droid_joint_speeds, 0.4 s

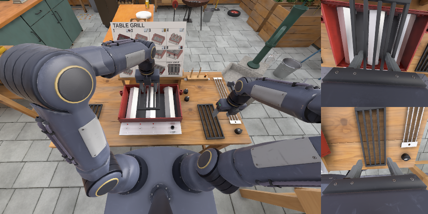R joints 32 2 15 121 -24 54 -5, 323 -335 964, 0 0 -100, 3 -100 0, 68. L joints -49 33 -29 90 -3 68 24, 449 51 1031, 0 0 -100, 0 -100 0, 60. Torso joints 505. Base. Camera 42 -2 1504, 53 -1 -85, -2 -100 0

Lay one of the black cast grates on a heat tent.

[0.00, 0.00, 0.00, 0.00, 0.00, 0.00, 0.00, 0.38, 0.06, 0.03, 0.03, 0.09, 0.04, -0.14, -0.04, 0.55, 0.000, 0.000, 0.000, 0.000]
